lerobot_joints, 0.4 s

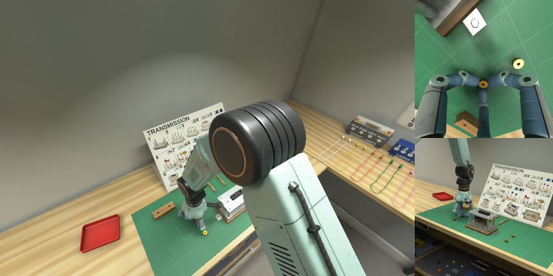R joints -27 36 112 -9 24 -107, 383 210 6, 0 0 -100, -79 61 0, 18, tips 0 -17 133, 15 8 132, -15 8 133. Torso joints 269. Base. Camera 57 201 724, 75 -8 -66, -11 -99 0
{"j1.pos": -27.0, "j2.pos": 36.2, "j3.pos": 112.4, "j4.pos": -9.5, "j5.pos": 24.4, "j6.pos": -107.0, "grip.pos": 13, "thumb_x.pos": 0.0, "thumb_y.pos": -17.3, "thumb_z.pos": 132.7, "index_x.pos": 14.7, "index_y.pos": 8.4, "index_z.pos": 132.3, "middle_x.pos": -15.1, "middle_y.pos": 8.2, "middle_z.pos": 132.6, "t1.pos": 269.1, "forward.pos": 0.0, "left.pos": 0.0, "turn_left.pos": 0.0}

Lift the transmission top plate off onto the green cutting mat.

{"j1.pos": -27.2, "j2.pos": 32.8, "j3.pos": 112.9, "j4.pos": -8.6, "j5.pos": 27.3, "j6.pos": -107.4, "grip.pos": 13, "thumb_x.pos": 0.0, "thumb_y.pos": -16.9, "thumb_z.pos": 132.7, "index_x.pos": 15.2, "index_y.pos": 8.9, "index_z.pos": 132.9, "middle_x.pos": -15.2, "middle_y.pos": 8.3, "middle_z.pos": 132.6, "t1.pos": 269.1, "forward.pos": 0.0, "left.pos": 0.1, "turn_left.pos": 0.0}
